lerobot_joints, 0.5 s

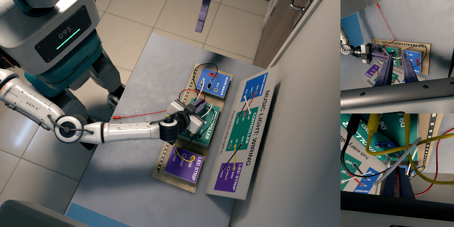R joints 74 -4 -75 41 -68 55 118, 582 195 92, 1 80 -60, -100 2 0, 10. L joints 41 90 -25 99 -52 84 -145, 417 365 247, 24 -62 -74, -30 68 -67, 23. Torso joints 343. Camera 732 -214 1071, -21 28 -94, 78 63 2
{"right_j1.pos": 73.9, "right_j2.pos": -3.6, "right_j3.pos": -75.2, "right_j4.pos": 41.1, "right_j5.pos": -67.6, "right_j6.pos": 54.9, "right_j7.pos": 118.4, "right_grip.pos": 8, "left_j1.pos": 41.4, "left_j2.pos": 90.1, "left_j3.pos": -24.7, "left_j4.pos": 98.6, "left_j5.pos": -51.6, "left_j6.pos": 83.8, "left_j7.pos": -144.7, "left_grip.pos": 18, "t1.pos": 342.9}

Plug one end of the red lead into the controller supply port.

{"right_j1.pos": 73.9, "right_j2.pos": -3.6, "right_j3.pos": -75.3, "right_j4.pos": 41.3, "right_j5.pos": -67.8, "right_j6.pos": 54.9, "right_j7.pos": 118.5, "right_grip.pos": 0, "left_j1.pos": 41.3, "left_j2.pos": 90.2, "left_j3.pos": -24.8, "left_j4.pos": 98.6, "left_j5.pos": -51.5, "left_j6.pos": 83.7, "left_j7.pos": -144.9, "left_grip.pos": 18, "t1.pos": 342.9}
